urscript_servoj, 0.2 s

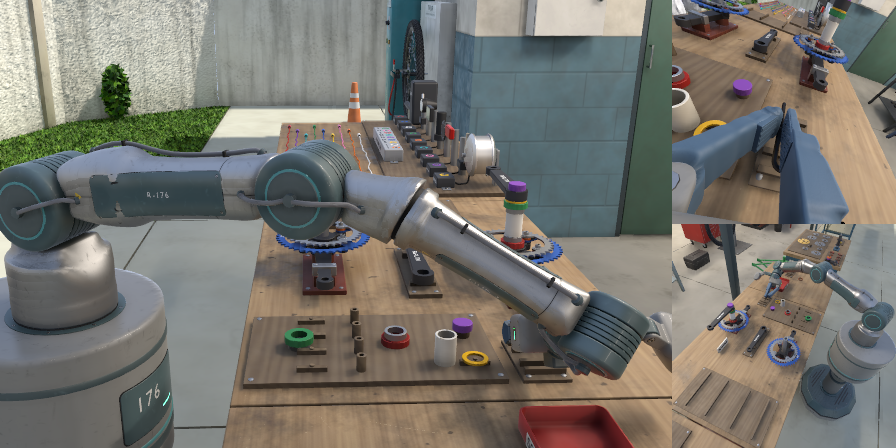R joints 6 76 40 56 99 54, 712 128 45, -30 85 -43, 94 33 1, 4. Torso joints 159. Base. Camera 680 -838 513, -24 92 -32, 97 26 0
servoj([0.1110, 1.3263, 0.7045, 0.9709, 1.7282, 0.9500])
rq_move(243)
set_torso([0.159])
set_base([0.000, 0.000, 0.0000])

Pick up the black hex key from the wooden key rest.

servoj([0.0979, 1.3415, 0.5762, 0.7704, 1.8408, 0.8907])
rq_move(255)
set_base([0.000, 0.000, -0.0001])
